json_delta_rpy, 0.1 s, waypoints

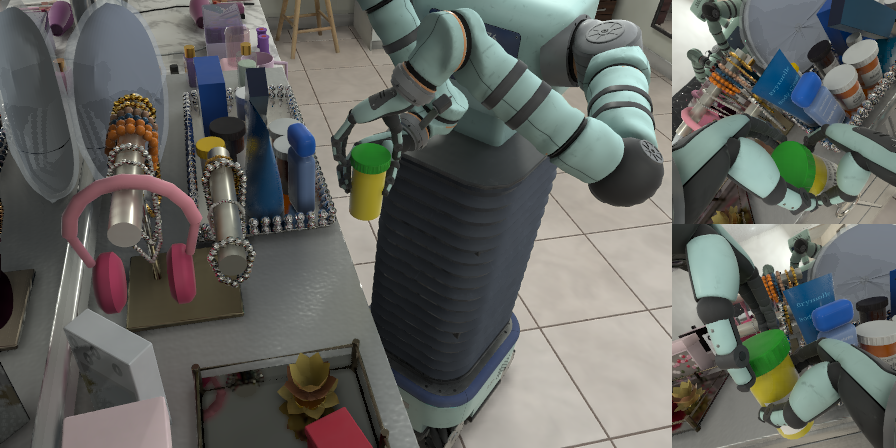R 484 53 118, 79 44 -42, 49 -87 1, 42, tips 11 11 104, 17 65 105, 4 67 105. L 481 51 173, -2 2 -100, -69 72 3, 68, tips 13 1 105, 17 -80 106, 3 -80 105. Camera 1097 476 648, -61 -48 -63, -64 77 3

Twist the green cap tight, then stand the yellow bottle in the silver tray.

{"right": {"position": {"x": -0.5, "y": -1.3, "z": 0.7}, "rotation": {"roll": 0.3, "pitch": -0.2, "yaw": 0.0}, "grip": 0.35, "thumb": {"thumb_x": 4.7, "thumb_y": 36.1, "thumb_z": -11.0}, "index": {"index_x": -0.4, "index_y": -23.1, "index_z": -6.1}, "middle": {"middle_x": 0.2, "middle_y": -15.3, "middle_z": -4.3}}, "left": {"position": {"x": 1.4, "y": -1.3, "z": 0.3}, "rotation": {"roll": 0.3, "pitch": -0.5, "yaw": 47.1}, "grip": 0.85, "thumb": {"thumb_x": 0.4, "thumb_y": 0.9, "thumb_z": 0.2}, "index": {"index_x": 0.1, "index_y": 0.2, "index_z": 0.1}, "middle": {"middle_x": 0.0, "middle_y": 0.2, "middle_z": 0.0}}}
